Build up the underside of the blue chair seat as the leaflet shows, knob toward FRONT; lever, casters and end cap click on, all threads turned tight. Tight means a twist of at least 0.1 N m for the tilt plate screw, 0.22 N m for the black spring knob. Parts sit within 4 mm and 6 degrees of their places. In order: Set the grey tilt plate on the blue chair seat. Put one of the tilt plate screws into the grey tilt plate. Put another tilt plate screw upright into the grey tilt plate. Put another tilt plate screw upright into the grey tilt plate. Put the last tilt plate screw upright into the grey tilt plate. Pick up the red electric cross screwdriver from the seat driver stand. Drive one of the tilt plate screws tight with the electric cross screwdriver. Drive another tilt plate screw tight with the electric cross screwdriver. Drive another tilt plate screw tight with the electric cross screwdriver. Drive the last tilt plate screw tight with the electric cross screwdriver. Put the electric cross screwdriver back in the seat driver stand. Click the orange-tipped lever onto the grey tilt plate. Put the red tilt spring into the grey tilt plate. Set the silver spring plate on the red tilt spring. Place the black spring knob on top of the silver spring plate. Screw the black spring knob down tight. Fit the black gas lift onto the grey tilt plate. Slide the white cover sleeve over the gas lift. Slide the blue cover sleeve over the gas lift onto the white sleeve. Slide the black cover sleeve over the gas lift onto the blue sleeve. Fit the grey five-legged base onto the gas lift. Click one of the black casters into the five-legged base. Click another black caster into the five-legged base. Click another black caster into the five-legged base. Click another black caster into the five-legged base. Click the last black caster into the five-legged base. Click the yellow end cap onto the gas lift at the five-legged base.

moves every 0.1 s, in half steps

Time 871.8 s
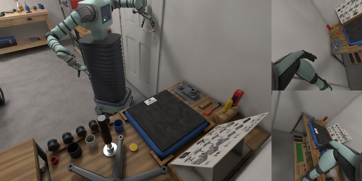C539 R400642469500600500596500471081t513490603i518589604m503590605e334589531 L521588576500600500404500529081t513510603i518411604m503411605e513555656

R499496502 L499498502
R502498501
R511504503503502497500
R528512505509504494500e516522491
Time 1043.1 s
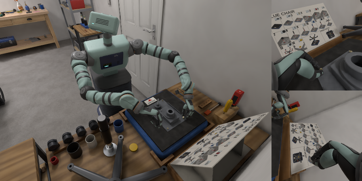C539 R522646362536581454587453484000t510536603i518541605m503542605e422635417 L573682406458586472452505588001t513471604i513452605m506463559e568626509

L503498505486494531500
L503500505485494529500
L502500506485494529500
L502500506486494531500e488544503
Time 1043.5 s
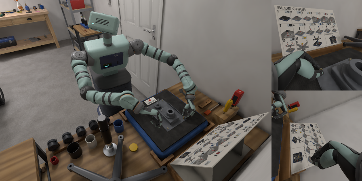C539 R522646362536581454587453484000t510536603i518541605m503542605e422635417 L574682407441571461447503585001t513471604i513452605m506463559e567635513

L502500506484494531500
L503500505484496527500
L501498504490498517500
L497498503
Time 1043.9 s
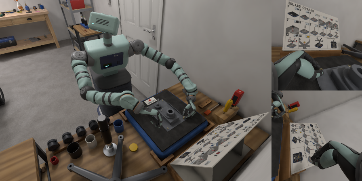C539 R522646362536581454587453484000t510536603i518541605m503542605e422635417 L575683407432557454445502583001t513471604i513452605m506463559e565643514

hold
hold
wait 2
L499498502
L499500504
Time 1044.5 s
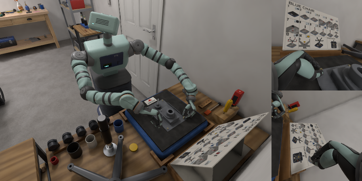C539 R522646362536581454587453484000t510536603i518541605m503542605e422635417 L575683407432556453445502583001t513471604i513452605m506463559e565643514

L499500502
L498500501
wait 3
L497496503
hold
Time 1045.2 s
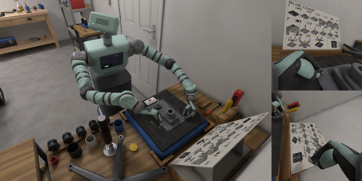C539 R522646362536581454587453484000t510536603i518541605m503542605e422635417 L575684407432556453444502583001t513471604i513452605m506463559e564644513

hold
L497496503
hold
L497498503
L497500503
L496500501
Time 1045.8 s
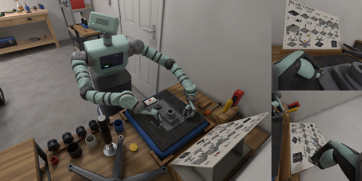C539 R522646362536581454587453484000t510536603i518541605m503542605e422635417 L575685408432556453444502583001t513471604i513452605m506463559e564644514

L496500501
L496500501
hold
hold
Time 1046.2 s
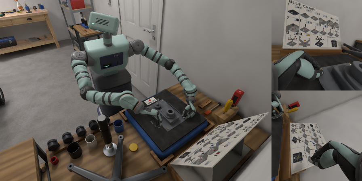C539 R522646362536581454587453484000t510536603i518541605m503542605e422635417 L575685407432556453444502583001t513471604i513452605m506463559e564645513

L497498503
hold
L498498501
Lt499499500i500501500
